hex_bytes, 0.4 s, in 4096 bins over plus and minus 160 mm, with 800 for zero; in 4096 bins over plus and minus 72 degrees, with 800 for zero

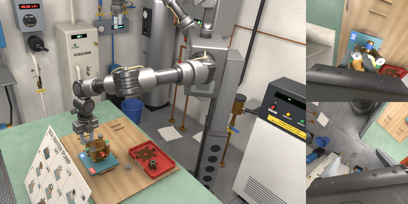R -197 366 1561, 0 100 0, -9 0 -100, 110. L -270 779 915, 0 100 0, 77 0 64, 34. Base. Camera 909, 3 51 86, 100 -7 0

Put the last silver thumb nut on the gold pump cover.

8008008008008008000007648686468018034ECAF5800800800
